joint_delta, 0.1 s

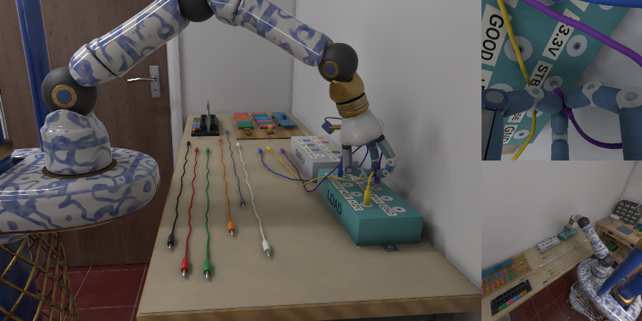R joints -6 50 -33 76 46 42 -43, 706 -132 936, 41 0 -91, 91 0 41, 7, tips 0 -8 130, 12 5 133, -12 4 133. Torso joints 537. Base. Camera 361 -862 1215, 8 95 -31, 100 -8 0

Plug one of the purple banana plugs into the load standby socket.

R496522480454469559542493t500501500i492498494m509497494 B500500500
